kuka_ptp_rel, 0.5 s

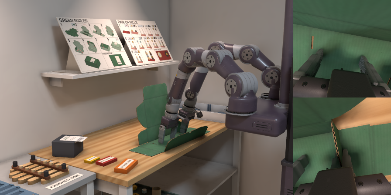R joints -9 49 23 84 -11 11 20, 522 -124 27, 22 0 -97, -1 -100 0, 6. L joints -20 55 21 76 -11 18 29, 525 33 17, 20 -1 -98, -2 -100 0, 94. Torso joints 787. Base. Camera -542 1563 574, 61 -77 -18, -79 -62 0

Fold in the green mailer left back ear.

R: PTP_REL {A1 0.05, A2 1.76, A3 0.15, A4 -1.30, A5 -0.37, A6 -0.57, A7 0.33}
R: GRIP(0.0)
L: PTP_REL {A1 0.02, A2 0.17, A3 -0.12, A4 -0.17, A5 0.12, A6 0.15, A7 -0.14}
L: GRIP(94.0)
